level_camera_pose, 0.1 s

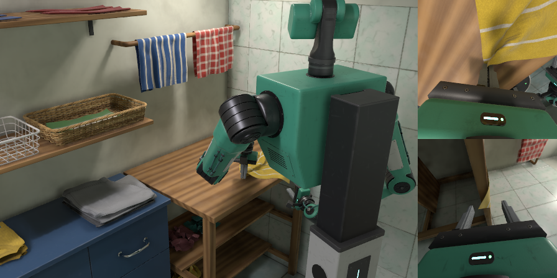R 378 912 1660, -32 -18 93, 7 -98 -17, 65. L 157 867 1664, -3 100 1, 97 3 -26, 2. Base. Camera 894, 0 38 92, 100 0 0
R595728665468482593507402483065 L539717666497600501597503474002 B500500500

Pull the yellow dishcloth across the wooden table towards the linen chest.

R595728667468482593507402484065 L539717666497600501597503474001
